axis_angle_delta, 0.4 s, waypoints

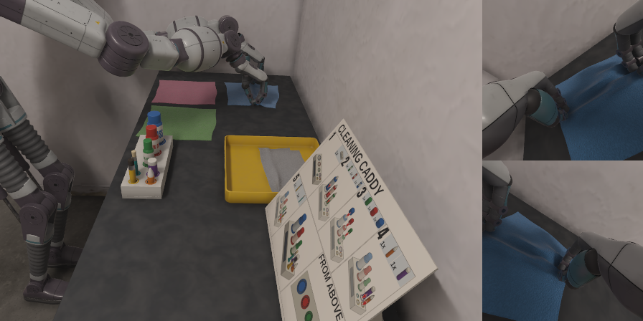R 852 215 20, 0 1 -100, 100 -3 0, 0, tips 22 52 151, 28 70 154, 6 58 151. L 856 420 29, -1 1 -100, -100 2 1, 0, tips 20 -52 152, 31 -65 154, 6 -63 154. Base. Camera 716 -1167 611, 6 84 -54, 100 -4 6

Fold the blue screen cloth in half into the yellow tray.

right position: 0.0 -0.2 -0.6; rotation: -0.53 0.73 -0.43 0.4; thumb: 0.3 2.4 -1.0; index: 0.1 -1.8 -0.7; middle: 0.0 -0.2 -0.2
left position: 0.1 0.0 -0.1; rotation: -0.01 1.00 -0.02 0.1; gripper: 1.8; thumb: 0.1 1.7 0.2; index: 0.1 -1.6 0.2; middle: -0.1 -1.6 0.1
base: 0.0 0.0 0.0
